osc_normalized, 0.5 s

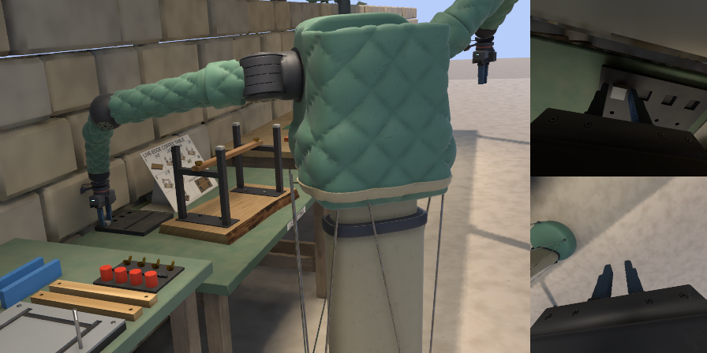R 506 -768 1223, 0 0 -100, 55 -84 0, 22. L 772 776 756, 0 0 -100, 81 -59 0, 36. Base. Camera -1429 601 1491, 94 -22 -27, -24 -97 -6

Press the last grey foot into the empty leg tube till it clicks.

[0.000, 0.000, 0.000, 0.000, 0.000, 0.000, 0.59, -0.001, 0.003, 0.001, 0.000, 0.000, 0.000, 1.00, 0.000, 0.000, 0.000]
